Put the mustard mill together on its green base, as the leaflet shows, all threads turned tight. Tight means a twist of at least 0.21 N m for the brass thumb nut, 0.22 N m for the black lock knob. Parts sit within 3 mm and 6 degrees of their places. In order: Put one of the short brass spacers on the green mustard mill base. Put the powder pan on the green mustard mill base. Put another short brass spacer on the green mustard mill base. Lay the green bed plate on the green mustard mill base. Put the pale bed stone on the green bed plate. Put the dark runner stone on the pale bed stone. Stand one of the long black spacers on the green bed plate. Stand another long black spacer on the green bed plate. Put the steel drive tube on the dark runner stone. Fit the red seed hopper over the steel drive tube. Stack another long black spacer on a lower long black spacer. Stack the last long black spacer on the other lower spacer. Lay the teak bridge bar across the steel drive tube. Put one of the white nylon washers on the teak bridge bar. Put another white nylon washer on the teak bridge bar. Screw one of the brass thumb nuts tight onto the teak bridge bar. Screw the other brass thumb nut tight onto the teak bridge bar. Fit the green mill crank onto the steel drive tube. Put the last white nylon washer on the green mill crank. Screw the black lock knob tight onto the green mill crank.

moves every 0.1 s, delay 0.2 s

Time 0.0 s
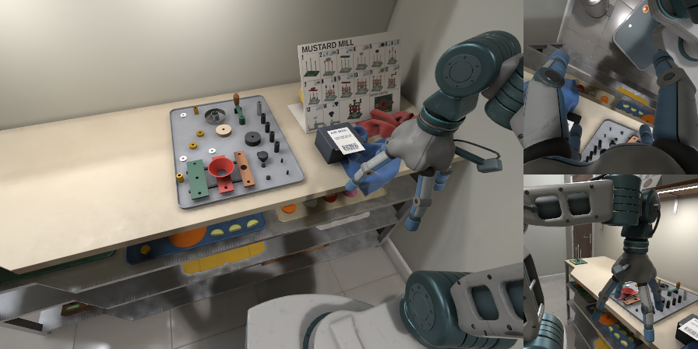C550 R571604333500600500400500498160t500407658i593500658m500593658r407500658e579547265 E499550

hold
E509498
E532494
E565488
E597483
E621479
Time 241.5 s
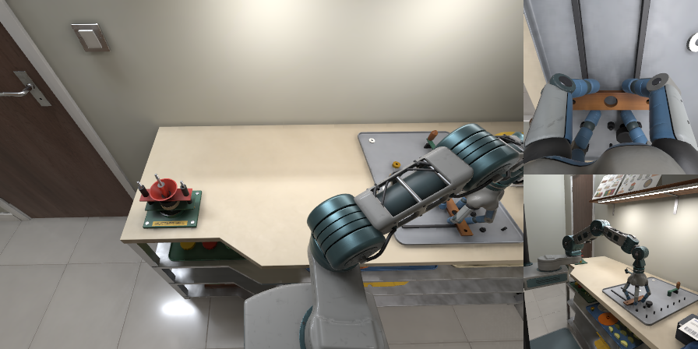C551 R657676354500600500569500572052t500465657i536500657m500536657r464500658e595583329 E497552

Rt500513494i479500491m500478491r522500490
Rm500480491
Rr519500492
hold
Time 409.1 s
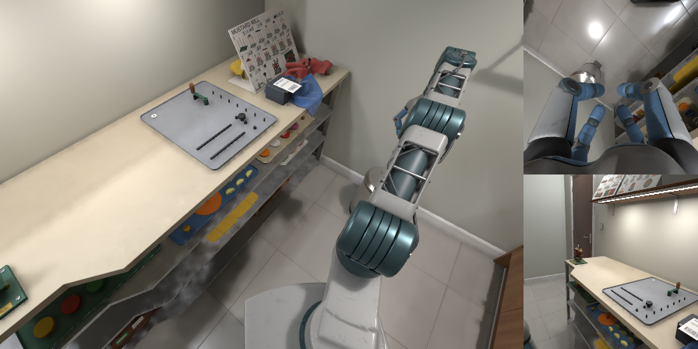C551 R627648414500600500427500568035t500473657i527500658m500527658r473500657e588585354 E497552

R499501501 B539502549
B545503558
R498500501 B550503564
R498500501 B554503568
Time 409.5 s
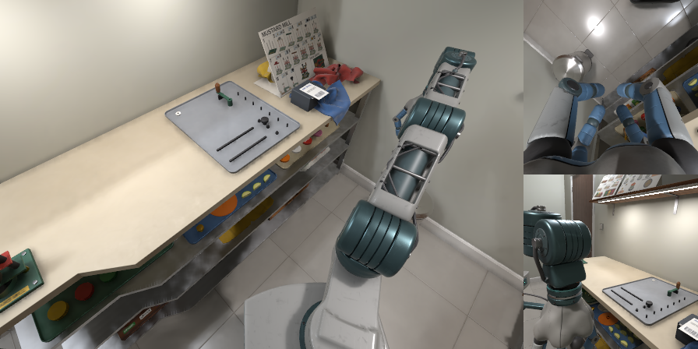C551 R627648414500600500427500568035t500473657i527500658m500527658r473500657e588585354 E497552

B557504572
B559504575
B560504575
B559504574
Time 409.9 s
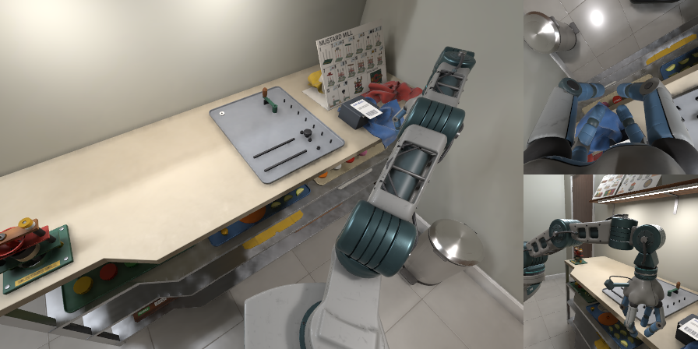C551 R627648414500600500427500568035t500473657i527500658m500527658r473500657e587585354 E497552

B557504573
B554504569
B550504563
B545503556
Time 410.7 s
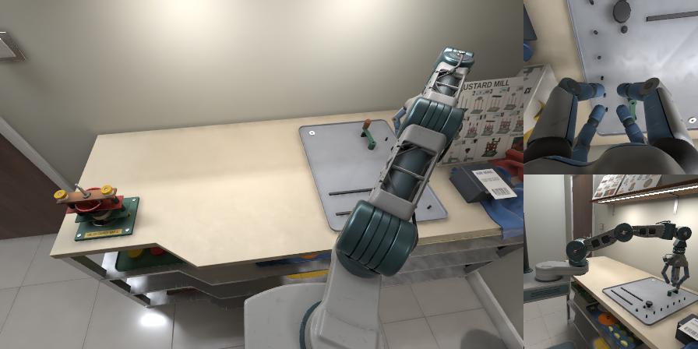C551 R627648414500600500427500568035t500473657i527500658m500527658r473500657e588585354 E497552

R502499498 B509501509
hold
hold
R500500500
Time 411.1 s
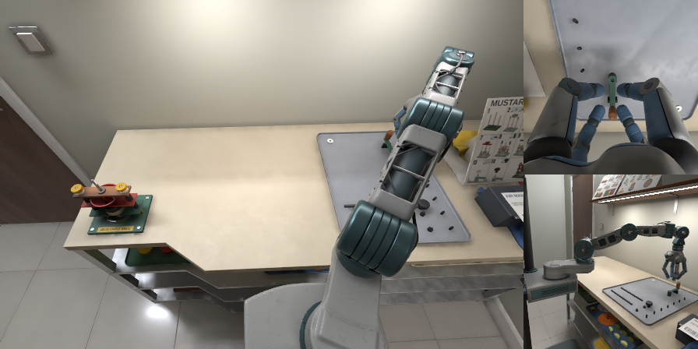C551 R627648414500600500427500568035t500473657i527500658m500527658r473500657e588585354 E497552

hold
hold
hold
hold
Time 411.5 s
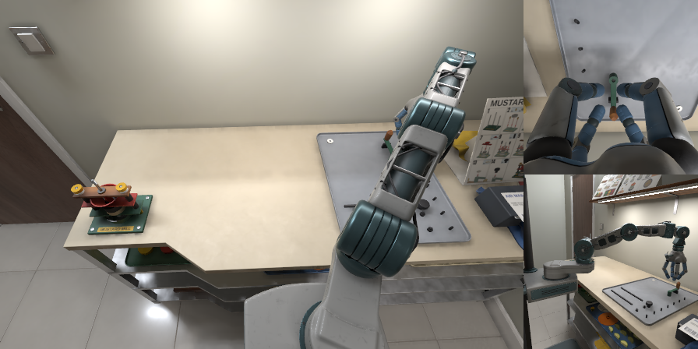C551 R628648414500600500427500568035t500473657i527500658m500527658r473500657e588585354 E497552

hold
hold
R499509500 B500500500
R499519500
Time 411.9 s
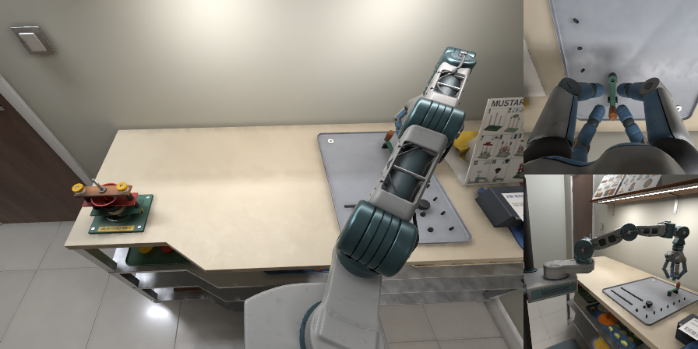C551 R628648414500600500427500568035t500473657i527500658m500527658r473500657e588585354 E497552

R498529500500499500500
R498533500
R498530500
R499523500
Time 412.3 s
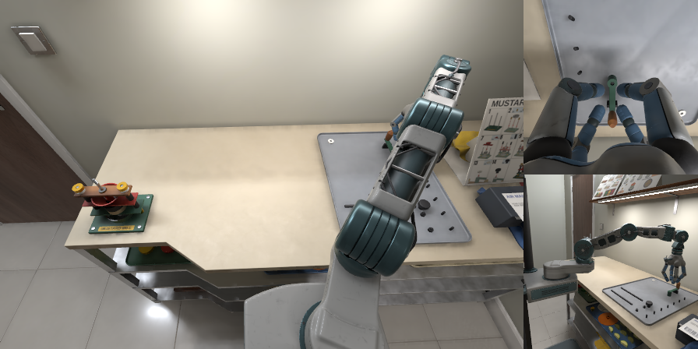C551 R627655414500600500427500568035t500473657i527500658m500527658r473500657e587586354 E497552

R499513499
hold
hold
hold
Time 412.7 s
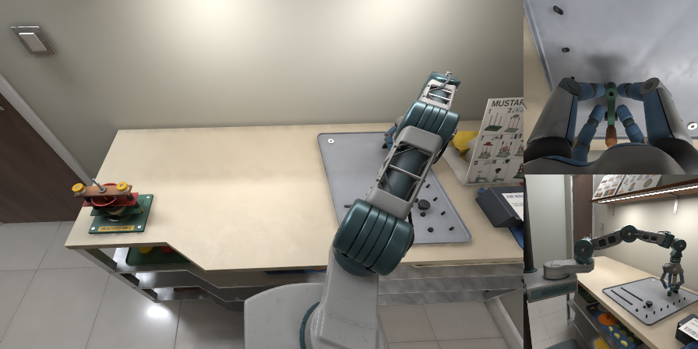C551 R626666414500600500426500568035t500473657i527500658m500527658r473500657e587588355 E497552

hold
R500507501
R500514501
R500518500
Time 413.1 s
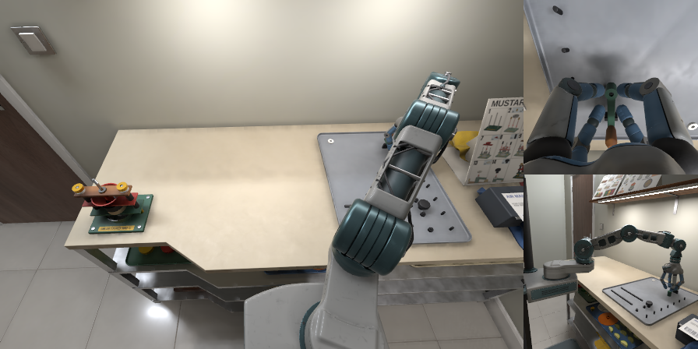C551 R627666414500600500426500568035t500473657i527500658m500527658r473500657e587587355 E497552

R499517500
R499514500
R499511501
R500506500
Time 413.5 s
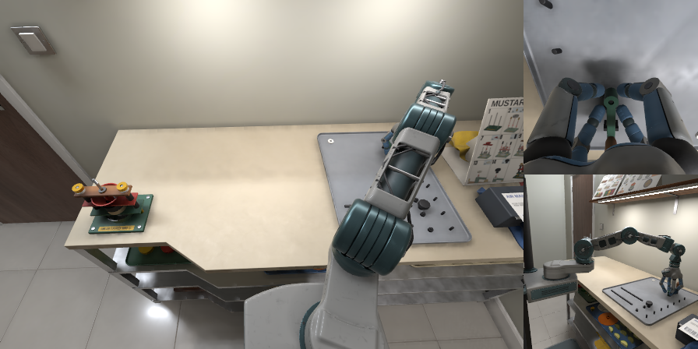C551 R626673414500600500426500568035t500473657i527500658m500527658r473500657e587590356 E497552

hold
hold
Rt500506500i494500500m500494500r505500500
Rt500502499i497500499m500497499r502500499
Rt500508497i488500495m500488495r511500496
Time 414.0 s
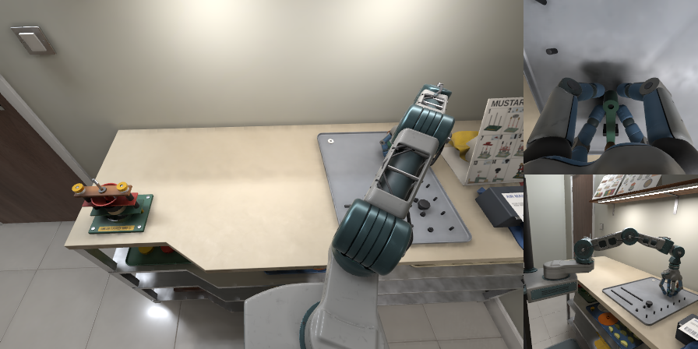C551 R626675414500600500426500568035t500473657i527500658m500527658r473500657e588591356 E497552

Rt500505500i495500500m500495500r504500500
Rt500502501i498500501m500498501
Rt500501500i497500499m500497499r503500499
Rt500507495i486500492m500486492r514500492
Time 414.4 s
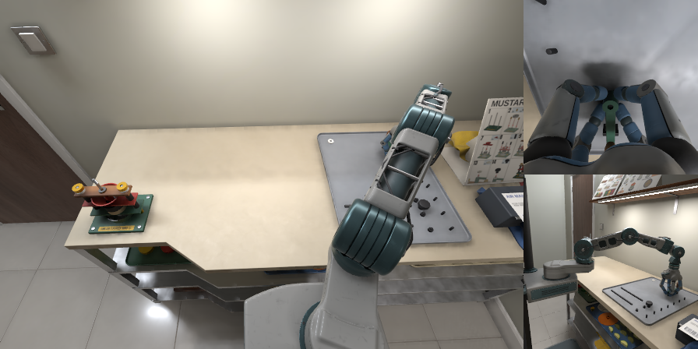C551 R626675414500600500426500568021t500480656i520500656m500520656r479500656e588591356 E497552

Rt500514491i477500486m500477486r523500486
hold
hold
hold
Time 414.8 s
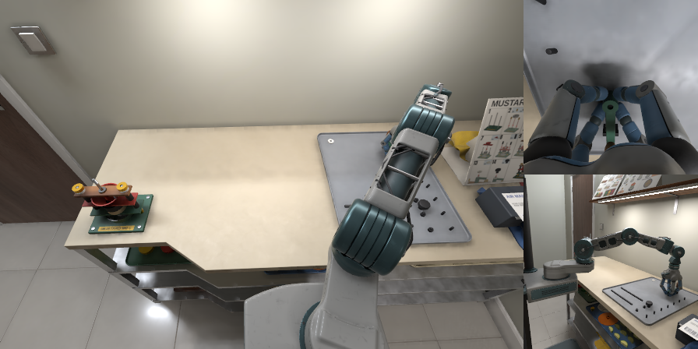C551 R626675414500600500426500568019t500481655i518500656m500518655r481500655e587591356 E497552

R500489500
R500478500
R499467499500503500500
R497461497500507500500
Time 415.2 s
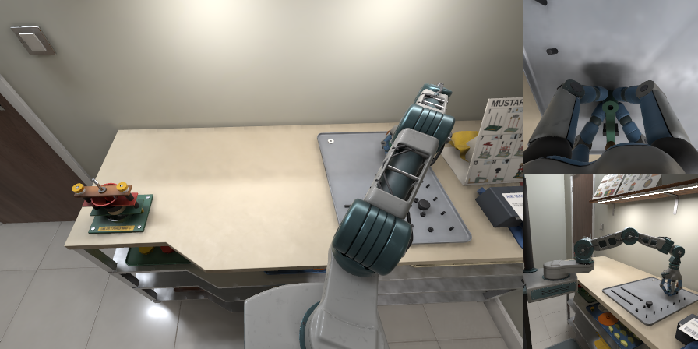C551 R626674414500600500426500568018t500481655i518500655m500518655r481500655e587591356 E497552

R492461492500512500500
R487465488500516500500
R484470484500518500500
R482475483499518500500
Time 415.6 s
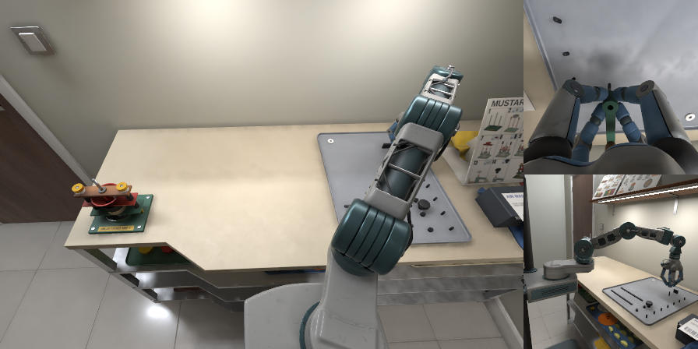C551 R625659412500600500434500575018t500481655i518500655m500518655r481500655e585582353 E497552

R481478482499518500500
R481481482500518500500e476479486
R481483481500517500500
R480484481499517500500
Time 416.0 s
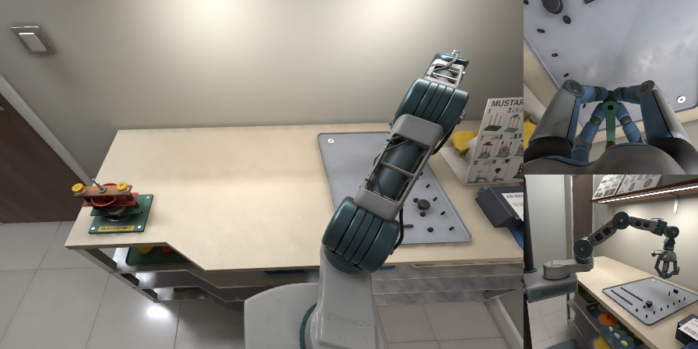C551 R617647405501600500456500590018t500481655i518500655m500518655r481500655e576570347 E497552

R481486481499518500500
R481487481500518500500
R480487481500518500500
R480487481500517500500
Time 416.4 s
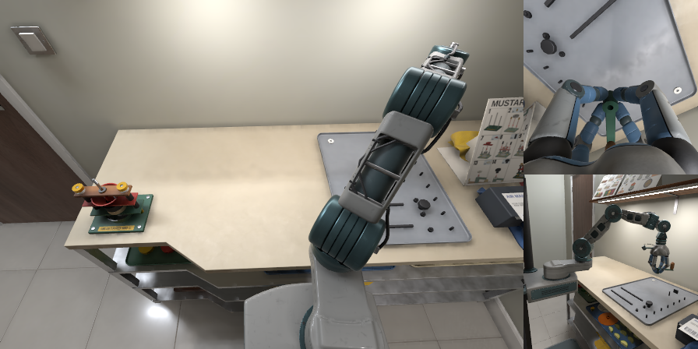C551 R609640397501600500481500598018t500481655i518500655m500518655r481500655e566561340 E497552

R480488481499517500500
R480487481499518500500t500512494
R480487481500518500500
R480487480500518500500
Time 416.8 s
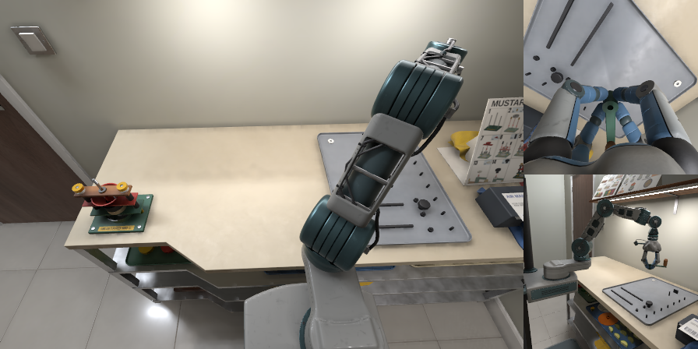C551 R601635389502600501508499600018t500481655i518500655m500518655r481500655e557555333 E497552

R479487479500517500500
R479486479500517500500
R478485478500518500500
R477485478499518500500
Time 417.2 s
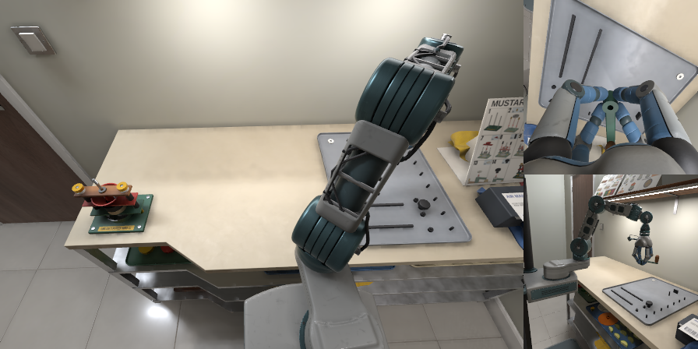C551 R592630380502600501534499594018t500481655i518500655m500518655r481500655e547550324 E497552

R476485477499516500500
R477487478500514501500
R483494483500510500500
R489501489499505500500
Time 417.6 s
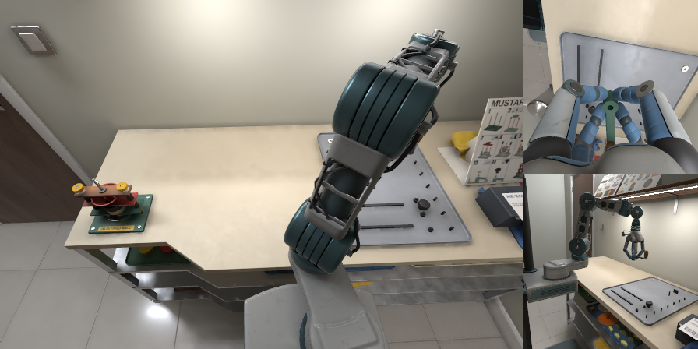C551 R582623370502600500557498582018t500481655i518500655m500518655r481500655e536547314 E497552

R495503495
hold
R500500500
hold
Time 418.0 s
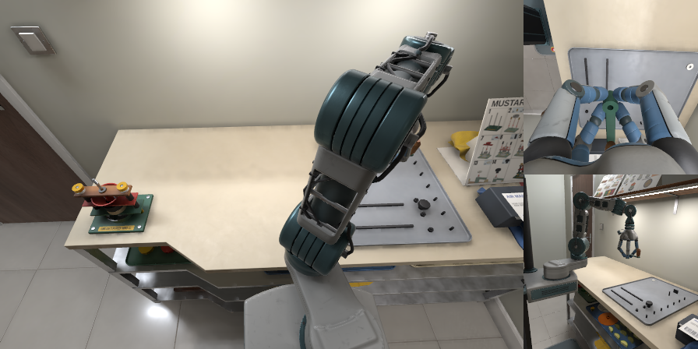C551 R577622365502600500565498576018t500481655i518500655m500518655r481500655e531546309 E497552

hold
B494500500
B484500500
Rt500511495i479500487 B473500500
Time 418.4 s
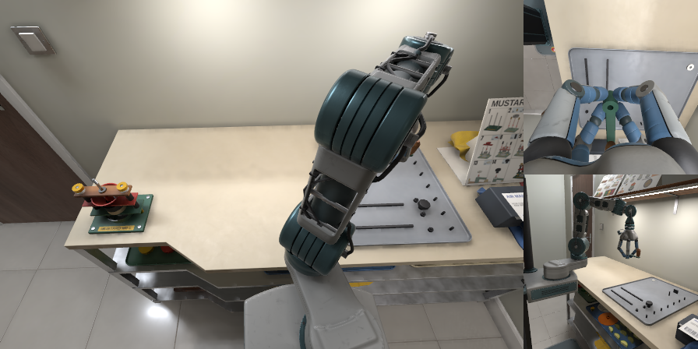C551 R577622365502600500565499576018t500481655i518500655m500518655r481500655e531546309 E497552

B463500501
B454500502
B446500502
B441500501
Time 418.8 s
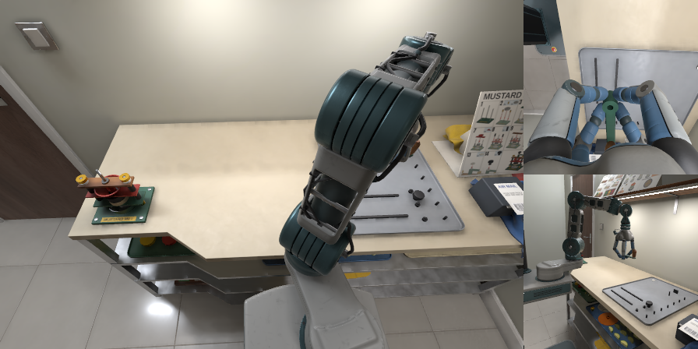C551 R577623365502600500565499576018t500481655i518500655m500518655r481500655e531546309 E497552

B438500500
B436500500
B436500500
B439500499
